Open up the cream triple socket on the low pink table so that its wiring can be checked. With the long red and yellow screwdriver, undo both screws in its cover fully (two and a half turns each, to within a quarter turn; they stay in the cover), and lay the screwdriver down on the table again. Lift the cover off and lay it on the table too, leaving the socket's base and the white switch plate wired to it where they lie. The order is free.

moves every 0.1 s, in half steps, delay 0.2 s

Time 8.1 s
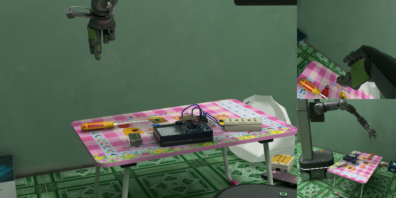C515 R460556609498599511481489598041t516522613i526578614m506579614r488546564l474544559e528469557

R501546498e498544499
R501544498e498544499
R501536498e500538500
R500532497e500536500
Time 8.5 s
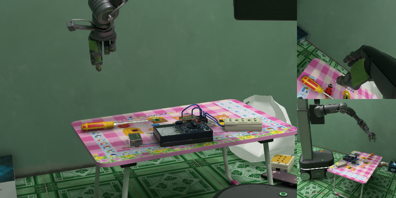C515 R460566610498599511481489598041t516522613i526578614m506579614r488546564l474544559e527479557

R501534498e500538500
R498540499e500544500
R500538500e500540500
R501532498e500534500
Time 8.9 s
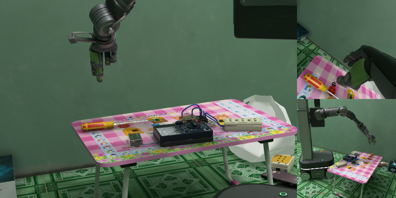C515 R460574609498599511481489598041t516522613i526578614m506579614r488546564l474544559e527487557

R501532498e500534500
R500532497e500536500
R500534500e502538501
R501530498e502534501
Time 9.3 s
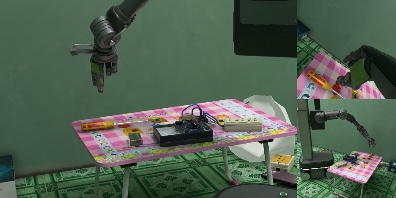C515 R460581609498599511481489598041t516522613i526578614m506579614r488546564l474544559e527494557

R501518498e504524501
hold
hold
hold
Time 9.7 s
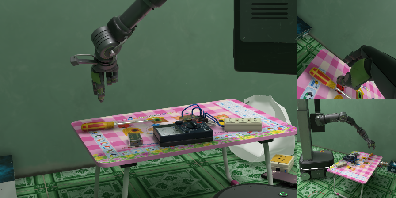C515 R460587609498599511481489598041t516522613i526578614m506579614r488546564l474544559e528499557

hold
hold
R498514499
R497530498
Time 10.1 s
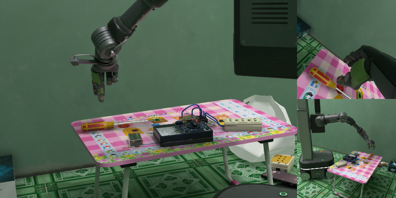C515 R460586609498599511481489598041t516522613i526578614m506579614r488546564l474544559e528499557

R494550495500498500500
R492562494
R495570496
R497570498
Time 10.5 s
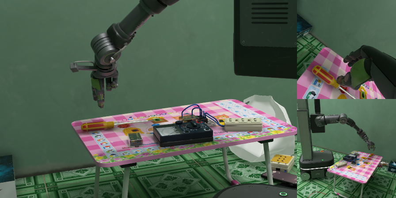C515 R459594609498599511480489597041t516522613i526578614m506579614r488546564l474544559e525507556

R498556499
R500540497
R501520498
hold
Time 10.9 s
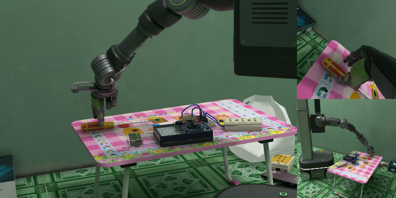C515 R458607609498599511480489597041t516522613i526578614m506579614r488546564l474544559e524519554

R500498500
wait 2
R501500498
R501504498
R500508500
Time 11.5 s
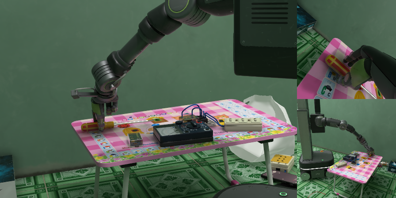C515 R459609609498599511480489597041t516522613i526578614m506579614r488546564l474544559e524520553

R498508499
R501498498
hold
hold
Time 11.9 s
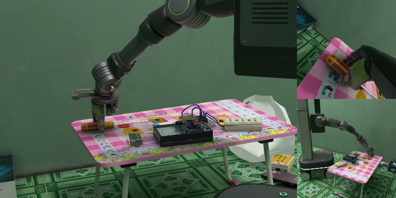C515 R458610609498599511480489597041t516522613i526578614m506579614r488546564l474544559e524521553

hold
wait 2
R498496499
hold
hold
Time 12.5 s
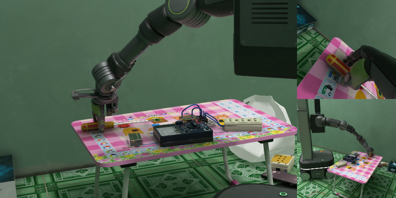C515 R459610609498599511480489597041t516522613i526578614m506579614r488546564l474544559e524521553

hold
Rt500505500i500497500m500495500
hold
Rt500505500i500497500m500495500
Rt500504500i500497500m500495500
Rt500504500m500495500
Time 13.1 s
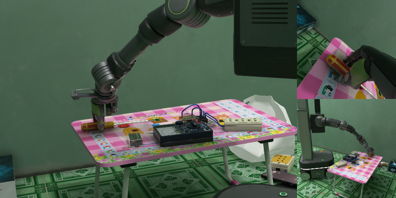C515 R458610609498599511480489597034t516526613i526576614m506575614r488546564l474544559e524521553

Rt500504500i500497500m500495500
Rt500504500i500497500m500495500
Rt500499500i500496500m501500500
Rt500499500i500495500
